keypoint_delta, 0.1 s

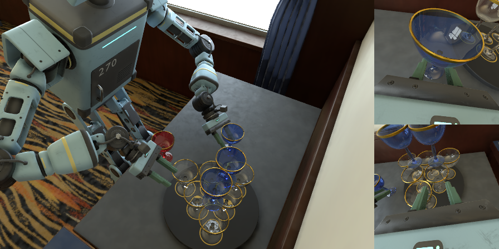R -53 734 444, 78 56 -30, -35 -1 -94, 44. L 175 881 695, 52 53 -67, -79 -1 -61, 44. Base. Camera 920, 0 74 67, 100 0 0

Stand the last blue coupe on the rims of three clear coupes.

R455522519500499512507500510 L506505492528503524472501480 B500500500
